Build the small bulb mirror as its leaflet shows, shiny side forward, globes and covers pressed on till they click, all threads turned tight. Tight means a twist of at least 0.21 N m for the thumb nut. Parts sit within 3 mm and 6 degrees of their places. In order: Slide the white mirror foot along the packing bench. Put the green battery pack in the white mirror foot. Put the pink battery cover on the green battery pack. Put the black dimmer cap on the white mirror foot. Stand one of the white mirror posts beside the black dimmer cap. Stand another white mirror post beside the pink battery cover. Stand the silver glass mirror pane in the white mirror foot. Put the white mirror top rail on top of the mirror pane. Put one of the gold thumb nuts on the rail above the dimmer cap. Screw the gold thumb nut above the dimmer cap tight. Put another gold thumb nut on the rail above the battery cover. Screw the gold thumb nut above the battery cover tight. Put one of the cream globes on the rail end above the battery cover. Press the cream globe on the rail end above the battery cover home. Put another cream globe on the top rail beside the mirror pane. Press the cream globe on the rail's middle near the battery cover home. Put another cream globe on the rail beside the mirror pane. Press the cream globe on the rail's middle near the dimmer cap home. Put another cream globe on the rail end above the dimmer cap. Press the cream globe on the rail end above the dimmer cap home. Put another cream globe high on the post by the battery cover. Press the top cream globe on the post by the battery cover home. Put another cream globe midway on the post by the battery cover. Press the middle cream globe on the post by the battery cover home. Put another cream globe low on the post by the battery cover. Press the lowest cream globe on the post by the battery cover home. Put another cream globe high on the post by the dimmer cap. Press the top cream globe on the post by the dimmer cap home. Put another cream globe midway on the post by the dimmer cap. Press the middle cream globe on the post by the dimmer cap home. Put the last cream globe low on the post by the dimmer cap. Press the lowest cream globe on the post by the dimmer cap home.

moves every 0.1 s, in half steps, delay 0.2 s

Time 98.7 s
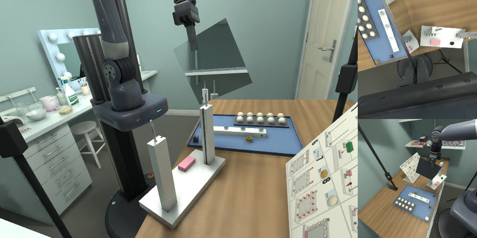C525 R514514414510599487465491407004e435438462

R503466471506534489500
R503466471506534489500
R503468471505534491500
R505468470505534491500
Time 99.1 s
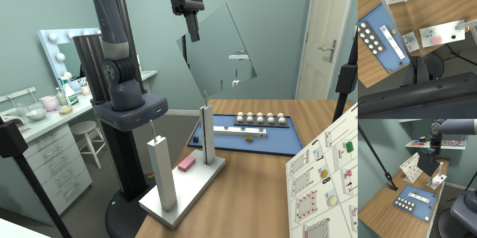C525 R515507408514598488442498419004e436438461

R504468468507534491500
R502470467507534491500
R501472465507534491500
R503472464507534491500
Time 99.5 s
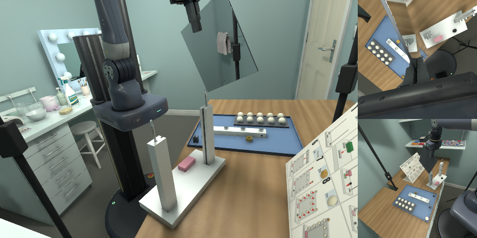C525 R516500402516598490422507437004e439438459

R500474463507534491500
R499476461508534493500
R497478460508534493500
R495484461508534494500
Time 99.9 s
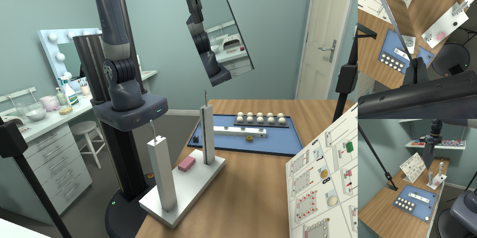C525 R517495394520598492409515461004e442438455

R493488462508534494500
R490494461511534495500
R486500460512534497500
R483508464513534499500
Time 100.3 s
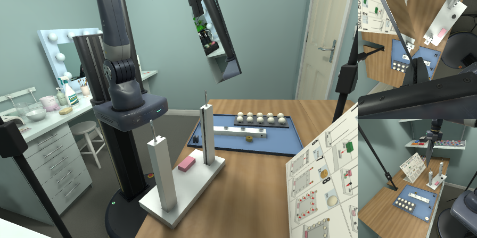C525 R516492385521598494403520487004e445440450

R481514469513534501500
R479518474516532502500
R478520479516530502500
R477522481514530503500
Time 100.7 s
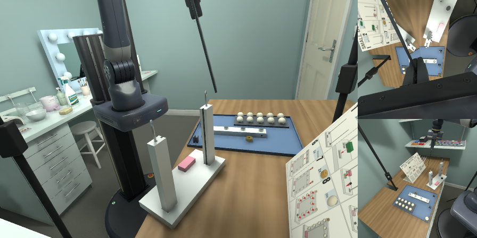C525 R513494377520598499403520516004e448441444

R478526483515530505500
R478528488518530506500
R477528490519530505500
R477526490518530506500
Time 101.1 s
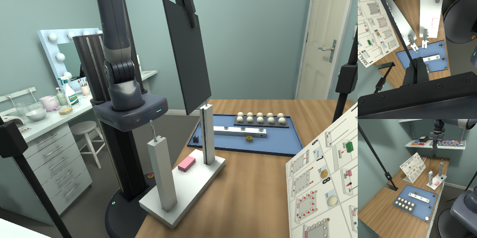C525 R509499373518598508409514540004e450443438

R480524493516526507500
R486516497510516504500
hold
hold
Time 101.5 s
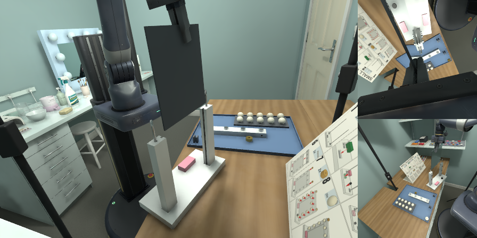C525 R505506370516597518420502561004e451445433

R498496501
R498496501501500502500
hold
hold
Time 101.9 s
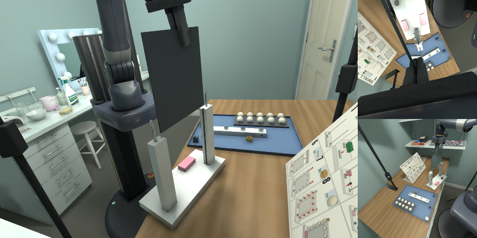C525 R504507370516597519422501562004e451445432

hold
hold
hold
R496496502
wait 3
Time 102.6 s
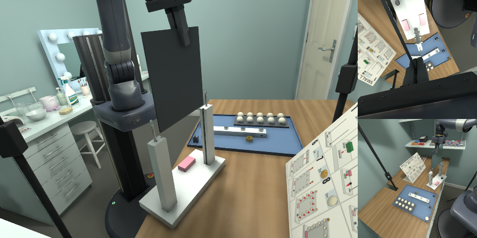C525 R504507370515597520422500562004e451446432

R499506503
R500514504
R499510503500502500500
R498504501
R496506502
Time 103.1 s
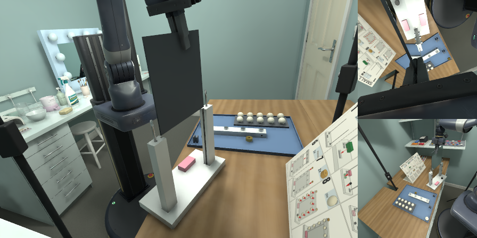C525 R504509371516597520422500562004e451445432

R496512502
R498510501
hold
hold
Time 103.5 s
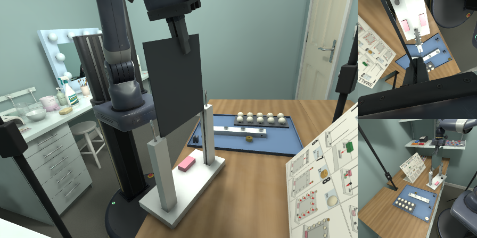C525 R504512371516597520422500563004e451445432

hold
R498522501
R498550501
R498562501
R498560501
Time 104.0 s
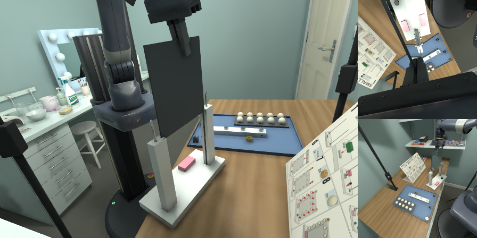C525 R504514371516597520422500563004e451446431

R496560502
R496560502
R498558501
R498560501
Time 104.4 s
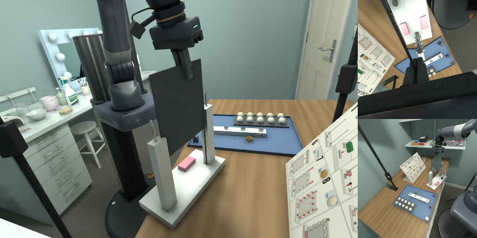C525 R504528371516597520422500563004e453447429

R498560501
R498558501
R498558501
R498560501
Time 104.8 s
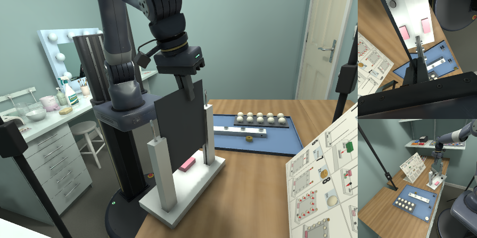C525 R504543371516597520422500563004e455449425

R498556501
R498552501
R498544501
R498532501
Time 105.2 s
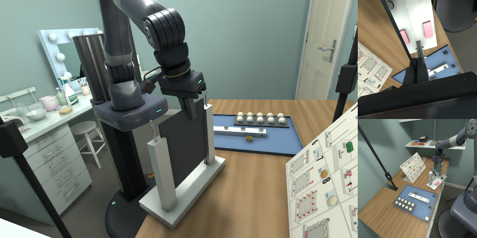C525 R504556371516597520422500563004e458453420

R498514501
hold
hold
R498502501498500501526
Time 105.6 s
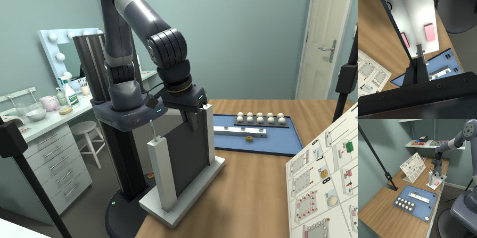C525 R504564371516597520422500563004e460455417

hold
hold
hold
hold
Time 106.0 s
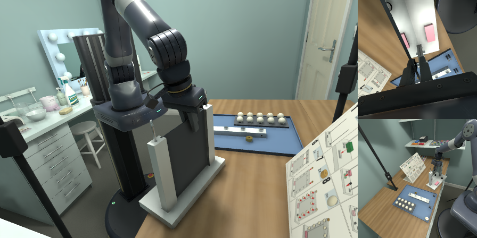C525 R504564371516597520422500563018e460456417

hold
hold
hold
R495480498
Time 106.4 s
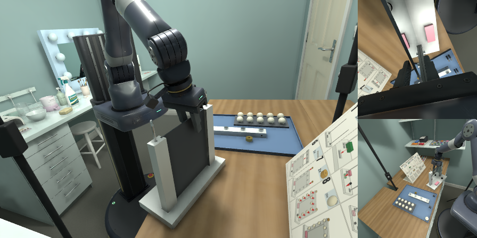C525 R504564371515597519422500563030e460455417

R490446491
R481424497497496499500
R475422512494490496500
R477436538490482496500
